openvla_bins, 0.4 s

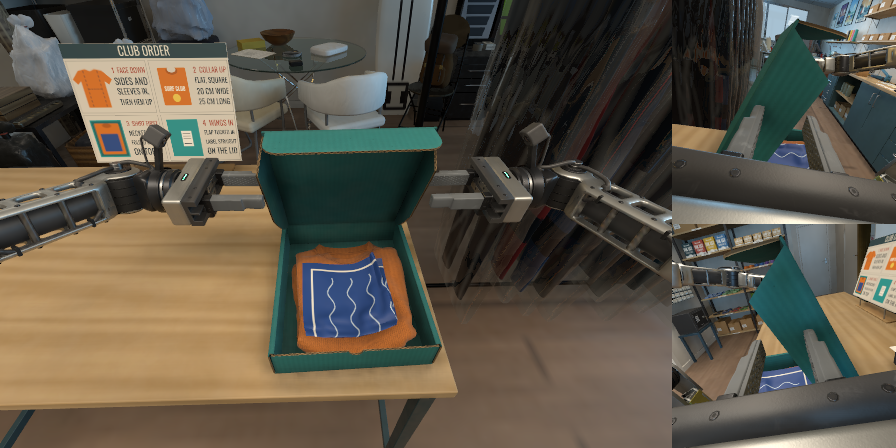R 151 -53 461, -100 3 -4, -5 -69 72, 44. L -118 -52 457, 100 0 -1, -1 70 -71, 44. Base. Head 0 42. Camera 1308, 0 -74 -67

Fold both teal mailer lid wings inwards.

128 128 128 128 126 127 102 128 129 128 127 130 131 102 128 128 128 128 128
